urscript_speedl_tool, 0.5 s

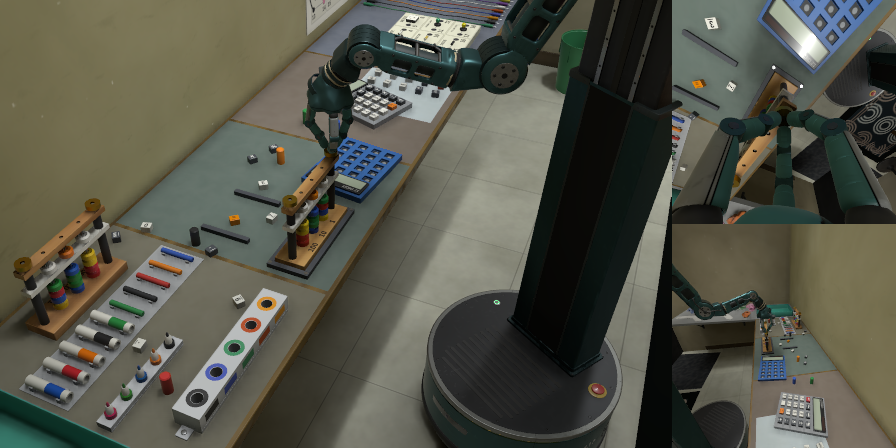R -9 814 1264, 1 100 0, 93 -1 -36, 9, tips 0 -13 152, 11 7 152, -11 6 152. Base. Camera 1008, 0 63 77, 100 0 0

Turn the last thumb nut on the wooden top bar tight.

speedl(in_tool([-0.001, 0.001, 0.013, -0.01, 0.00, 1.31]), a=5)
rq_move(239)
set_thumb([0.000, 0.000, 0.000])
set_index([0.000, 0.000, 0.000])
set_middle([0.000, 0.000, 0.000])
set_base([0.000, 0.000, 0.000])
